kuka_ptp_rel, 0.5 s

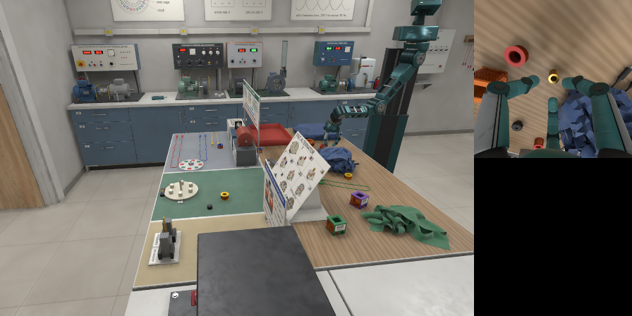R joints 58 31 63 -40 -99 -86, 262 -425 72, 0 0 -100, 92 39 0, 41, tips 0 -35 152, 23 13 151, -23 13 151. Torso joints 811. Base. Camera 2014 -629 752, -88 -21 -42, -23 97 -1

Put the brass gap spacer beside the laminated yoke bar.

PTP_REL {A1 -0.04, A2 0.04, A3 -2.48, A4 0.23, A5 1.84, A6 1.60}
GRIP(41.3)
SET_thumb({thumb_x 0.0, thumb_y 4.5, thumb_z -0.1})
SET_index({index_x -3.7, index_y -2.4, index_z 1.0})
SET_middle({middle_x 3.1, middle_y -2.6, middle_z -0.1})
